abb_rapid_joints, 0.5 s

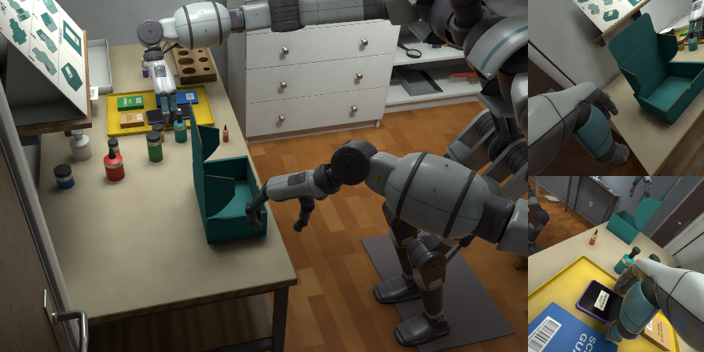R joints 93 41 -59 47 103 -88 -92, 846 -407 827, 1 -1 -100, -3 100 -1, 78, tips 21 9 153, 30 107 154, 6 107 154. L joints 90 74 -65 122 60 -53 34, 685 303 980, 13 -4 -99, -93 34 -14, 70, tips 22 -13 153, 29 -103 155, 6 -103 154. Torso joints 430. Base. Camera 980 1175 1913, -21 -72 -66, -96 26 2
T_ROB_R: MoveAbsJ [92.7,40.6,-58.5,46.8,103.3,-87.5,-91.8], vmax, fine, tool0;
T_ROB_R: g_MoveTo 77.6;
T_ROB_R: Set_thumb [21.3,8.9,153.1];
T_ROB_R: Set_index [30.1,106.7,154.4];
T_ROB_R: Set_middle [5.7,107.1,154.2];
T_ROB_L: MoveAbsJ [90.2,74.4,-65.0,122.1,59.5,-52.9,33.6], vmax, fine, tool0;
T_ROB_L: g_MoveTo 69.8;
T_ROB_L: Set_thumb [21.6,-12.9,153.0];
T_ROB_L: Set_index [29.5,-102.8,154.6];
T_ROB_L: Set_middle [5.8,-103.4,154.5];
Set_torso [430.4];
Set_base [0.0,0.0,0.0];

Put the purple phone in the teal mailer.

T_ROB_R: MoveAbsJ [92.6,40.6,-58.5,46.6,103.1,-87.5,-92.1], vmax, fine, tool0;
T_ROB_R: Set_thumb [21.4,9.5,153.1];
T_ROB_R: Set_index [30.0,106.9,154.4];
T_ROB_R: Set_middle [5.7,107.3,154.3];
T_ROB_L: MoveAbsJ [90.2,74.3,-65.0,122.1,59.4,-52.9,33.7], vmax, fine, tool0;
T_ROB_L: g_MoveTo 69.5;
T_ROB_L: Set_thumb [21.3,-13.2,153.4];
T_ROB_L: Set_index [29.5,-102.6,154.7];
T_ROB_L: Set_middle [5.8,-103.1,154.7];
Set_base [-0.1,0.1,0.0];
